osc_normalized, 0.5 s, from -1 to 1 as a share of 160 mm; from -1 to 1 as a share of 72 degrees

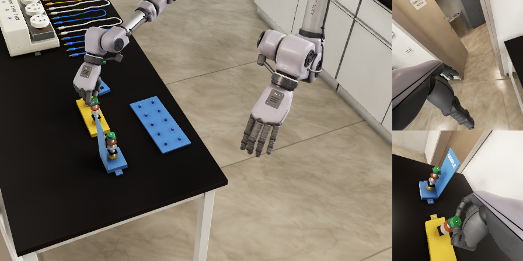R 413 -361 127, -1 0 -100, 98 22 -1, 10, tips 14 28 108, 22 61 110, 5 45 63, -12 42 56, -28 40 52. L 494 296 420, 0 0 -100, -100 0 0, 96, tips 15 12 123, 26 -105 124, 5 -106 125, -16 -106 122, -40 -102 103. Base. Camera 1338 602 1285, -62 -36 -70, -55 84 5

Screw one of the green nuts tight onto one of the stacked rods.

[-0.019, -0.007, 0.000, 0.005, 0.001, -0.776, 1.00, 0.000, 0.000, 0.000, 0.000, 0.000, 0.000, 0.000, 0.000, 0.000, 0.000, 0.000, 0.000, 0.000, 0.000, 0.000, 0.000, 0.000, 0.000, 0.000, 0.000, 0.000, -1.00, 0.000, 0.000, 0.000, 0.000, 0.000, 0.000, 0.000, 0.000, 0.000, 0.000, 0.000, 0.000, 0.000, 0.000, 0.000, 0.000, 0.000, 0.000]
